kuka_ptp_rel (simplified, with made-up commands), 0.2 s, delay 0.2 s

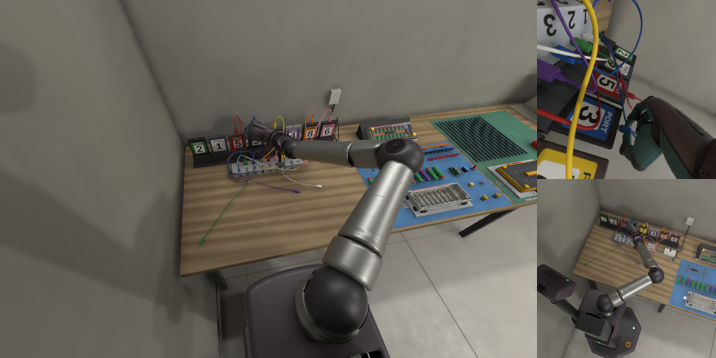R joints 45 76 60 88 -75 -25 -76, 756 51 171, 98 -1 -18, 3 99 13, 0, tips 15 35 106, 19 56 108, 7 45 62, -10 43 56, -22 41 51. Torso joints 681. Base. Camera 15 138 760, 60 -12 -79, -19 -98 0

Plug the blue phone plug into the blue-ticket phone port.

PTP_REL {A1 0.00, A2 0.00, A3 0.05, A4 -0.04, A5 -0.10, A6 0.06, A7 0.11}
GRIP(0.1)
